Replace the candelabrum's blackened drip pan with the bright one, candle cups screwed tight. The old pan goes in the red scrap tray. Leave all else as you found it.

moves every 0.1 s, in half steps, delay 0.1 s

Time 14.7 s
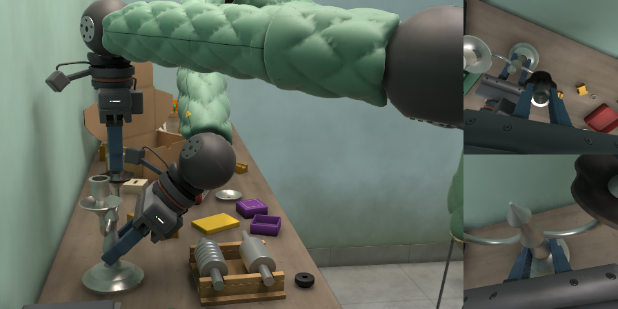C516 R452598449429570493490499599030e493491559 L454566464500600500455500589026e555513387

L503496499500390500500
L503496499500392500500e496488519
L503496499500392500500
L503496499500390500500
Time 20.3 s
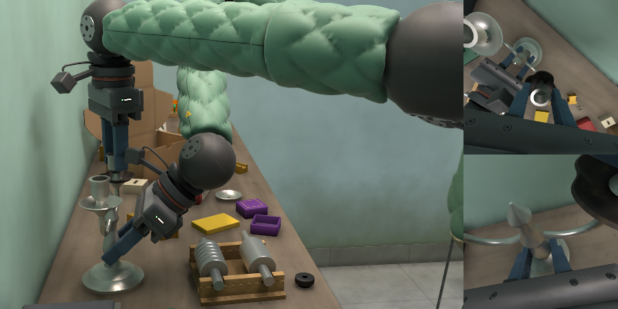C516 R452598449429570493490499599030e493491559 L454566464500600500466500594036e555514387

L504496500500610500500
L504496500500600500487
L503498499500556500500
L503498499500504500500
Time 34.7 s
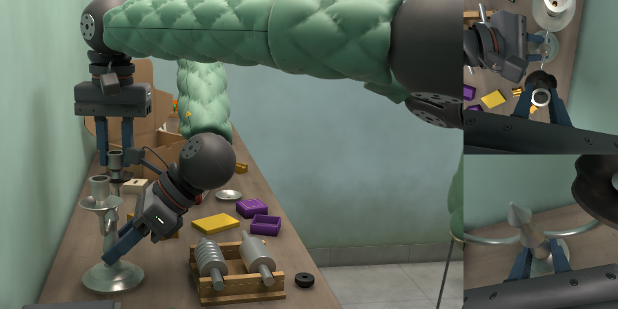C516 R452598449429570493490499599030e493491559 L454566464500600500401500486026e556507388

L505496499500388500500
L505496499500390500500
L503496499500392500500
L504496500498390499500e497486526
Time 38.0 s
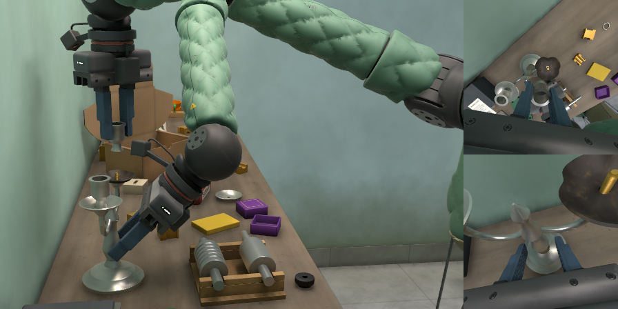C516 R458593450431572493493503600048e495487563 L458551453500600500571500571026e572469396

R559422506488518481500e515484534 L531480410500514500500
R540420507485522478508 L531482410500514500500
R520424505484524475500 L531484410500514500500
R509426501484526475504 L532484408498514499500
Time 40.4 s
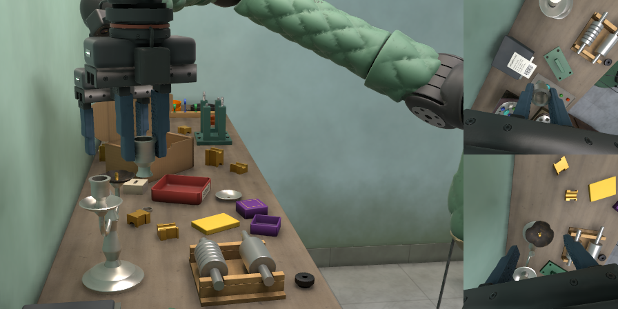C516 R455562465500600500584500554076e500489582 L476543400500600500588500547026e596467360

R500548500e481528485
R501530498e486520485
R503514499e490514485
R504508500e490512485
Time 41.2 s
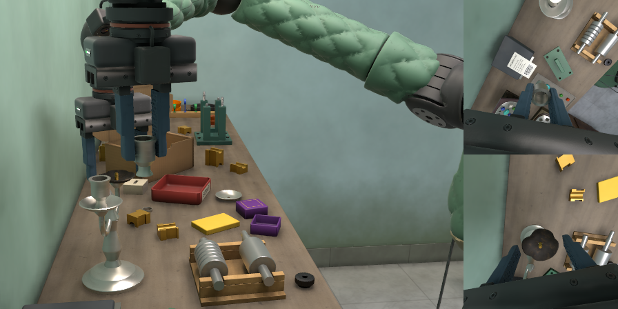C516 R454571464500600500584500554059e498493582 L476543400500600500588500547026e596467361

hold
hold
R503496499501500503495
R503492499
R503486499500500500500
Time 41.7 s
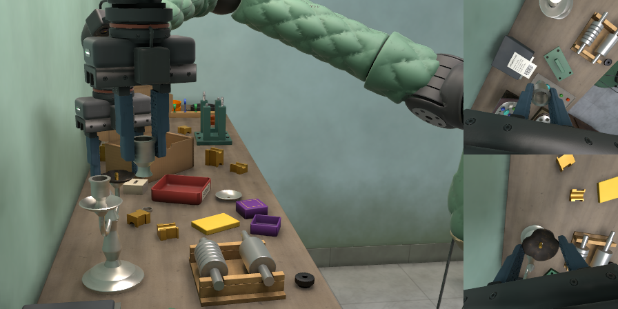C516 R454571464499600500584500554059e498492582 L476543400500600500588500547026e596467361

R503478499
R503472499
R503466499
R503464499
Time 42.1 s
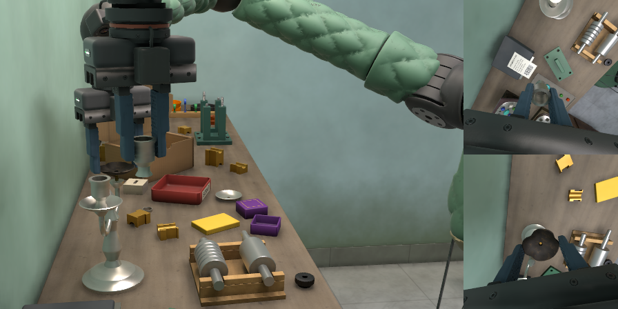C516 R454566464500600500584500554059e499490582 L476543400500600500588500547026e596467360

R503474499
hold
hold
hold
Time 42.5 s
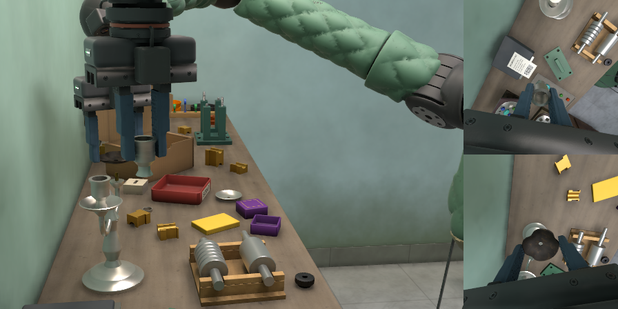C516 R454563464500600500584500554059e500489582 L476543400500600500588500547026e596467361

R509494524500498500500
R516494548500496500500e505522540
R520498574500494500500e511532562
R524506590500492500500
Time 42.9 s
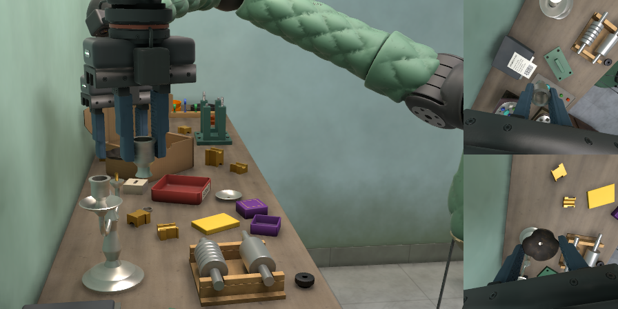C516 R457563474500600500583500556059e502493592 L476543400500600500588500547026e596467361

R526520596500490500500
R525532593502490501500
R524538590503492499500e522552570
R523542592501492498500e526560575
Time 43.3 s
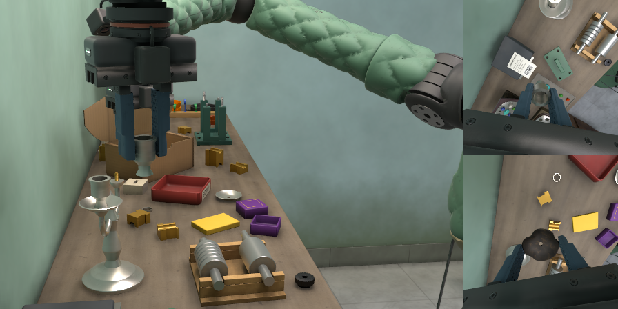C516 R462570495500600500578500562059e509502612 L476543400500600500588500547026e596467360

R523542592500490500500e532562576
R525540593500490500500e537560572
R525542593500492500500e542566572
R524540590502492501500e540570562
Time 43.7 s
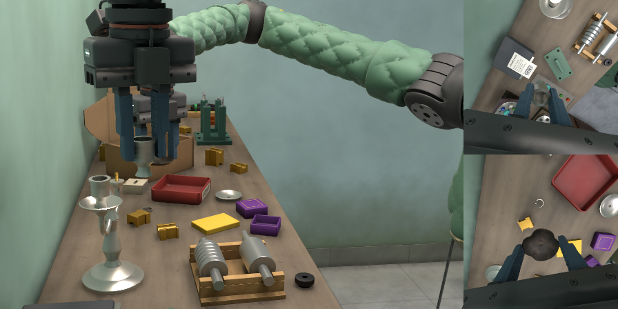C516 R466580516500600499574501568059e519517631 L476543400500600500588500547026e596467360

R524540590503492499500
R524542590501492498500
R523540589500492500500
R522538586500492500500
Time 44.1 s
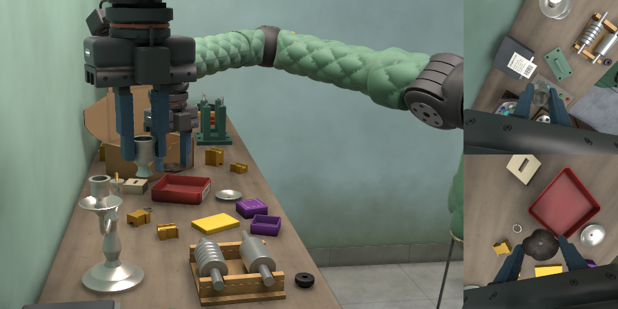C516 R471590536500600500569500572059e533536647 L476543400500600500588500547026e596467360

R518530568502492501500
R514520547502494501500
R509508524
hold
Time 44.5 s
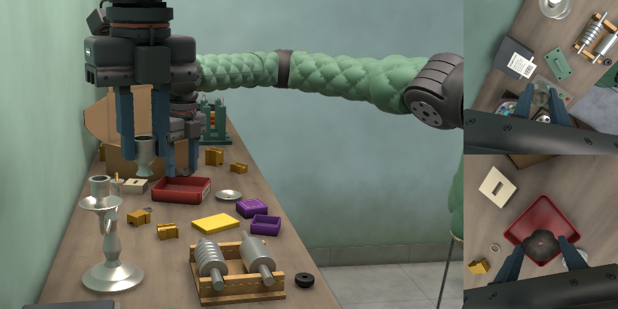C516 R474596547500600500566500575059e542548654 L476543400500600500588500547026e596467360

hold
hold
R501512505
R501528510
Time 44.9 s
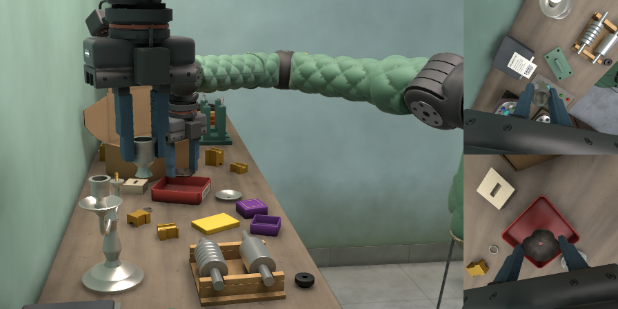C516 R474597548500600500566500575059e543549654 L476543400500600500588500547026e596467360

R501532505
R502530501
R503526499
R504520500
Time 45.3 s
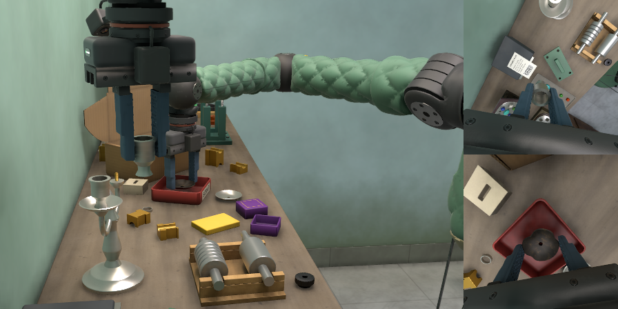C516 R474604549500600500566500575059e543550654 L476543400500600500588500547026e596467360

R504514500
R503508499500500500510
R503500499500500500508
hold
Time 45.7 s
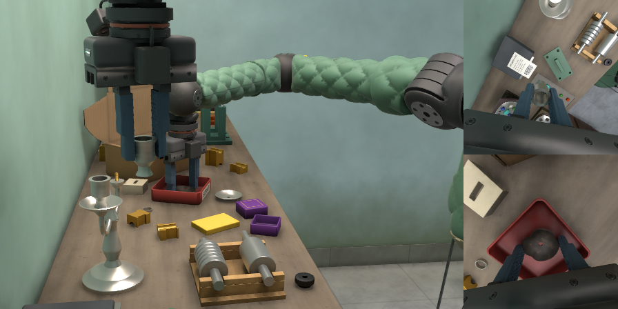C516 R474607549500600500566500575059e543550654 L476543400500600500588500547026e596467360

hold
hold
hold
R503496499
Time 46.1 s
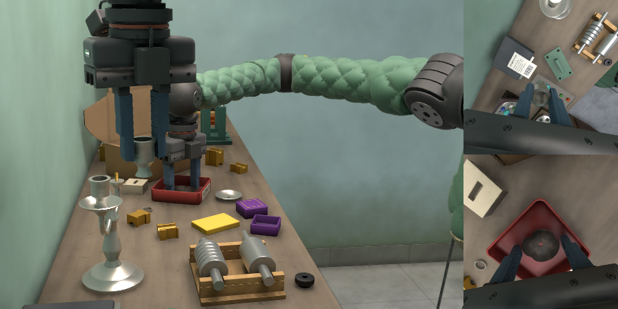C516 R474607549500600500566500575067e543550654 L476543400500600500588500547026e596467360

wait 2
R502476501
R503452499
R515432497500498500500
R533428496500494500506
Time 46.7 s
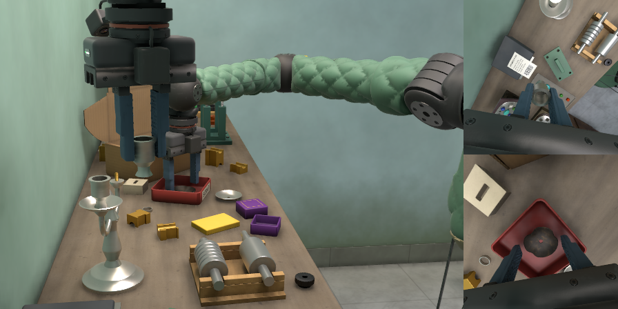C516 R474601549500600500566500575067e544550655 L476543400500600500588500547026e596467360

R558444492500486500500
R583470488500482500510e516512509
R591494486500480500500
R585514489501482498500
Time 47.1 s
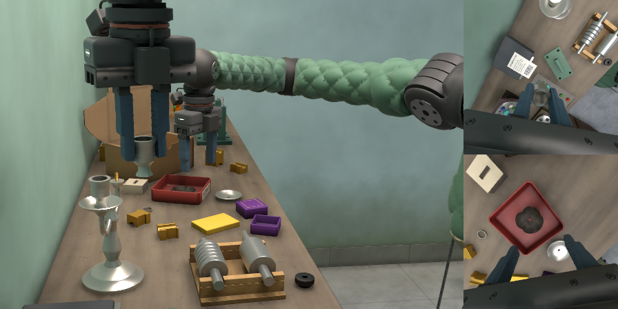C516 R488591547499600500558501582077e548555657 L476543400500600500588500547026e596467360

R568520490501486498500
R546518492500490500500
R524510495
R508500498500498500503
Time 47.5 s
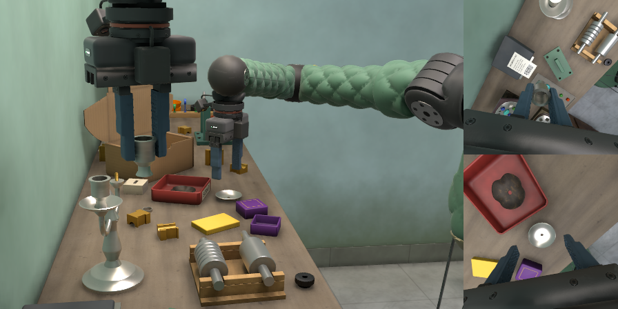C516 R501595545499600500549500587077e552559658 L476543400500600500588500547026e596467360

hold
hold
hold
hold
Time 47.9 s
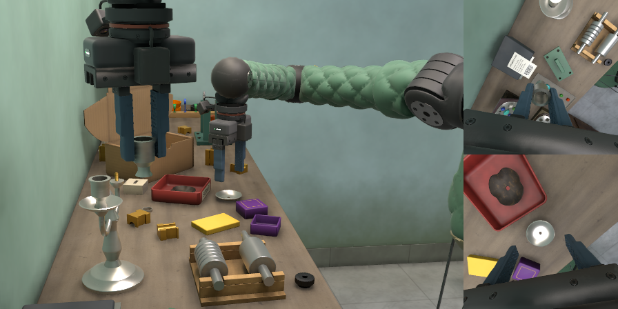C516 R501596545500600500549500587080e552559658 L476543400500600500588500547026e596467360

hold
R503514499500500500496
R502532501500500500493
R502536501
R501534498
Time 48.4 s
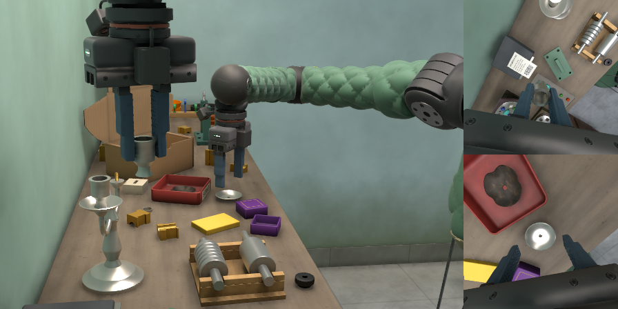C516 R501602545500600500549500587073e552560659 L476543400500600500588500547026e596467360

R501530498
R503524499
R502514501
R502508501
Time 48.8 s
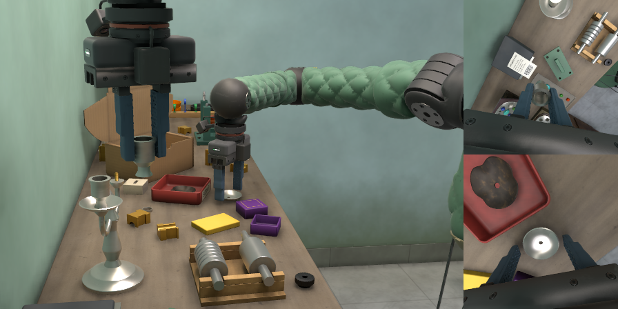C516 R500608545500600500549500587073e553561659 L476543400500600500588500547026e596467360

hold
R503498499
R503496499500500500483
hold
hold
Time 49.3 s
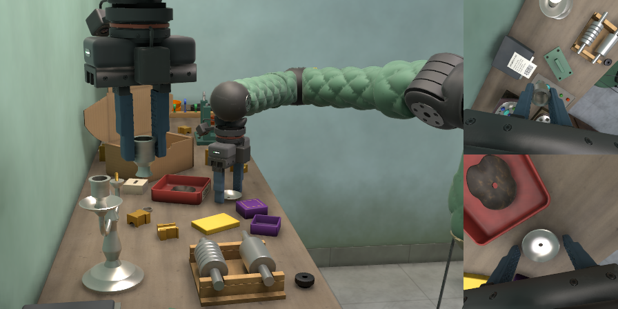C516 R500608545500600500549500587073e553561659 L476543400500600500588500547026e596467360

hold
R503494499500500500495
R503486499
R503474499
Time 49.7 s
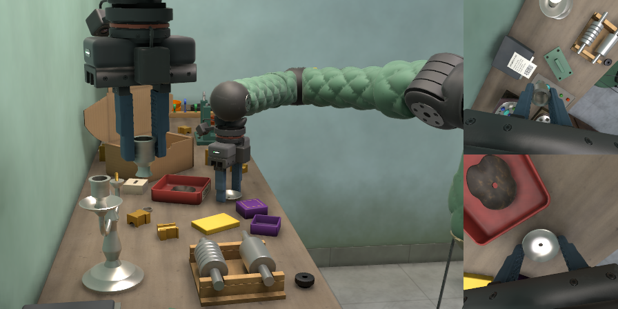C516 R500608545500600500549500587059e553561659 L476543400500600500588500547026e596467360

R503458499
R503452499
R503468499
R503486499
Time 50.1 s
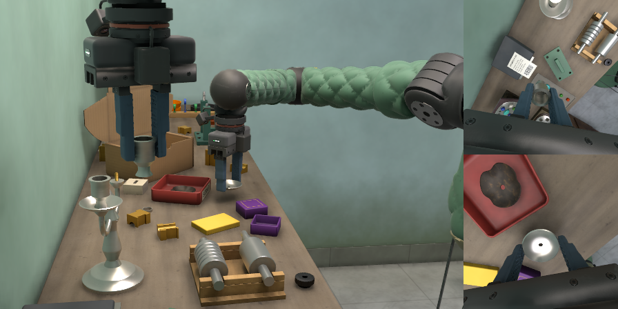C516 R500600545500600500549500587059e552560659 L476543400500600500588500547026e596467360

hold
hold
R492484482500504500500
R479468460500508500500
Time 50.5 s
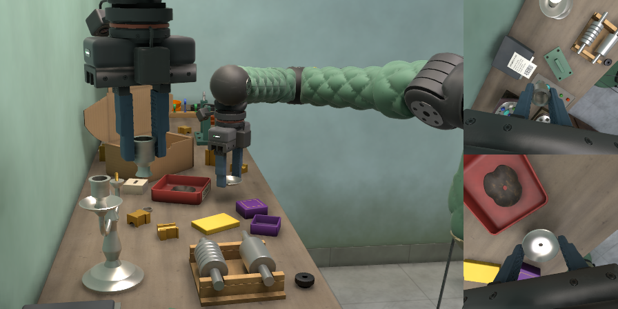C516 R500599543500600500550500587059e550558658 L476543400500600500588500547026e596467360

R468456440500510500500
R460448424500512500500
R459448419500514500500e414382432
R456448417499514502500e419392424
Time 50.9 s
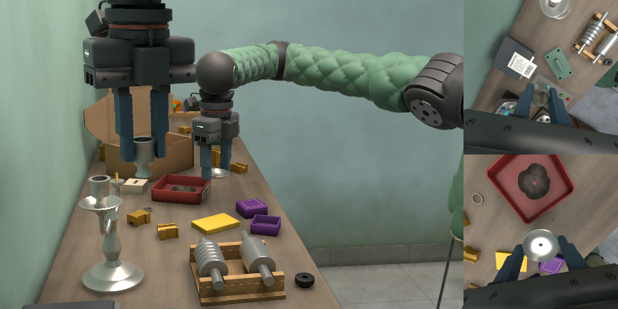C516 R491589528500600501558499581059e532534646 L476543400500600500588500547026e596467360

R456450417499514502500e427402421
R454448416499516502500e431406415
R455450414499516502500
R455452414499514502500
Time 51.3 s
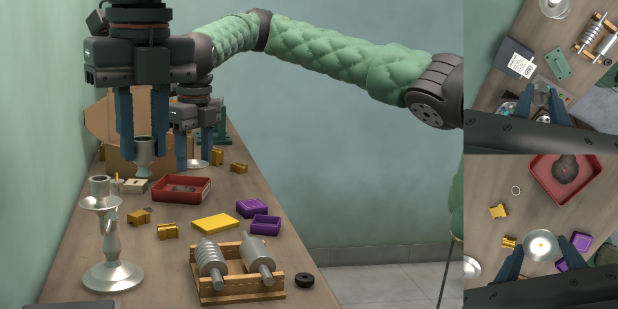C516 R480579509500600501567500574059e518514629 L476543400500600500588500547026e596467360

R456452417500514500500
R456452417500514500500e452442408
R454452416499514502500e454452407
R455454414499514502500e459452403
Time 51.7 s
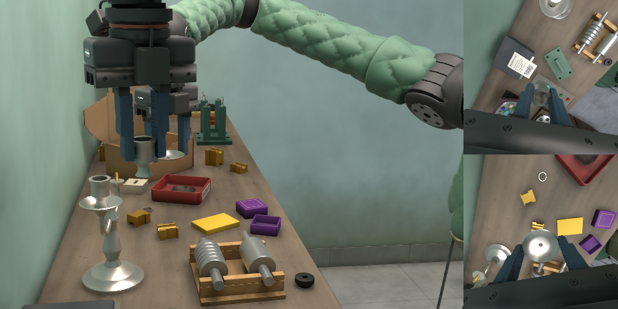C516 R469569491500600501575499566059e509499610 L476543400500600500588500547026e596467360

R454456411499516502500e462452397
R454462411499516502500e462464397
R455476414500514500500e464476398
R459496423500512500500e465488404
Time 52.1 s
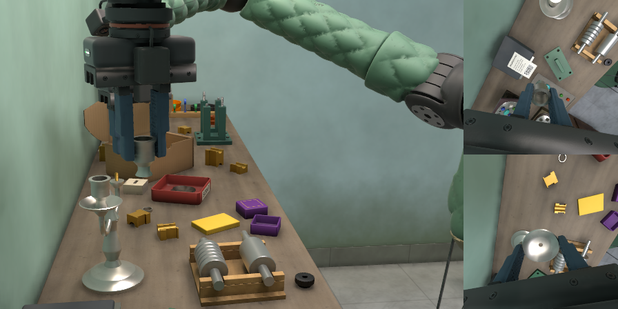C516 R459562471500600501582499557059e502490589 L476543400500600500588500547026e596467360

R473516450499508502500
R490528481499504502500
R501520498
hold
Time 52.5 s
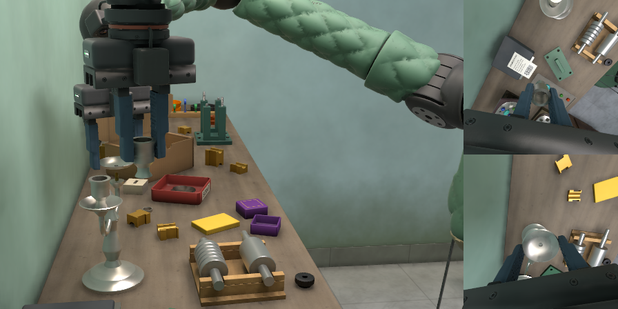C516 R454567464500600501584500554059e499490582 L476543400500600500588500547026e596467361

hold
hold
R501502498
R501506498
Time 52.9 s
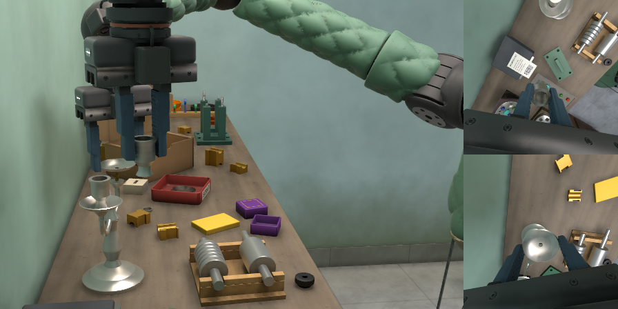C516 R454567464500600501584500554059e499490581 L476543400500600500588500547026e596467360

R500508500
R502508501
R504510500
R503510499
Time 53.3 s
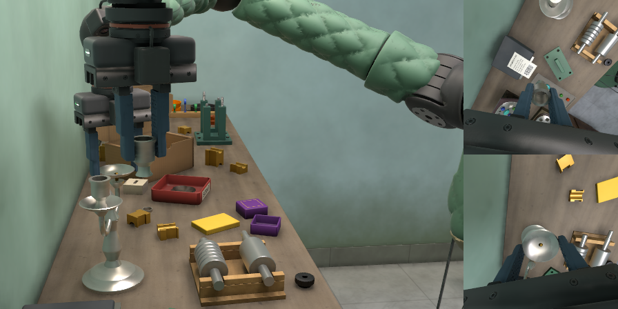C516 R454570464500600501584500554059e498491581 L476543400500600500588500547026e596467361

R503506499
R503504499
hold
hold
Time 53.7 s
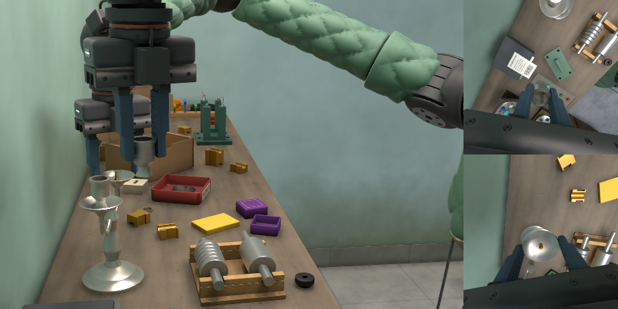C516 R454572464500600501584500554059e498491581 L476543400500600500588500547026e596467360

R503496499500500500511
hold
hold
hold
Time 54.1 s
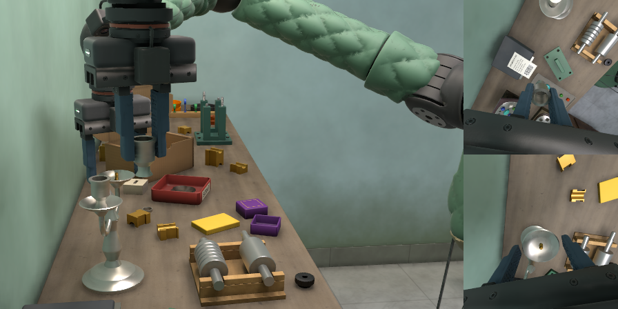C516 R454572464500600501584500554070e498491581 L476543400500600500588500547026e596467361

R504492500
R505472499
R506454497498496503497e499496490
R516456488498486511500e501492491
R526468483499478518500e501490487
